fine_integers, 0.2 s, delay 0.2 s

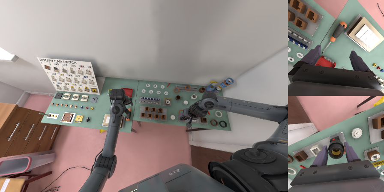R 240 -371 65, 0 0 -100, 62 79 0, 53. L 461 46 126, 0 0 -100, 0 100 0, 94. Base. Camera 215 -19 820, 37 -13 -92, -33 -94 0
24043,-37072,6483,-10224,-29686,1,5344,46115,4570,12597,0,31413,0,9400,0,0,0

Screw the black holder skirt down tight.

24022,-37081,6578,2738,-31279,18,5344,46112,4567,12599,0,31414,-1,9400,0,-3,0
